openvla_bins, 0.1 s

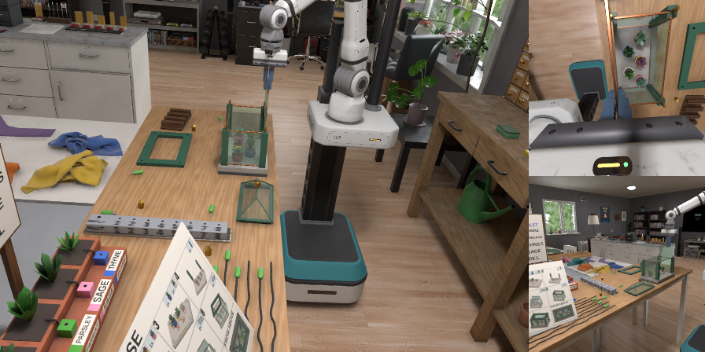R 11 -310 1450, -8 86 50, -100 -6 -5, 4. Base. Camera 733, 8 -86 -50

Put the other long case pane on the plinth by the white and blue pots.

128 129 129 128 128 128 0 128 128 128
